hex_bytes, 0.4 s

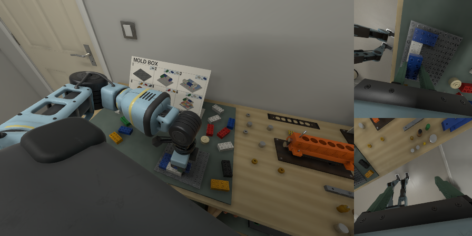R 445 234 -3, 0 100 0, 84 0 -54, 110. L 20 488 245, -1 100 1, 33 -1 94, 30. Base. Head 33 45. Camera 565, 0 71 71, 100 0 0

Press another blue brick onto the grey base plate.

8008008008008008000006877B988F7F37FB898FF3800800800800800
